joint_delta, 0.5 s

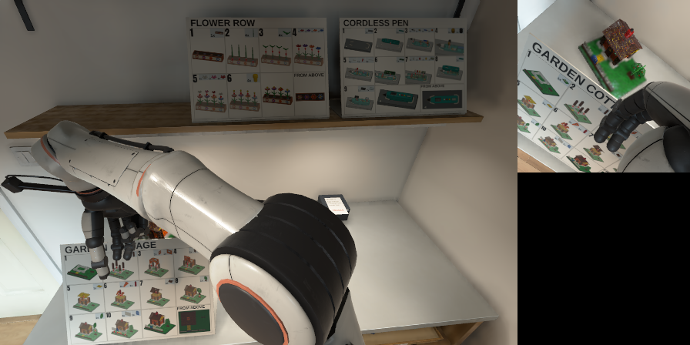R joints -50 19 79 -34 91 24, 419 460 322, -46 0 -89, 89 2 -46, 64, tips 21 24 176, 34 109 178, 9 109 178, -14 57 94, -30 56 84. Torso joints 516. Base. Camera 29 151 803, 84 -7 -54, -9 -100 0

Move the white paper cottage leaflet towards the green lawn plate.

R476472543502490528501t500500500i500500500m500500500r500500500l500500500
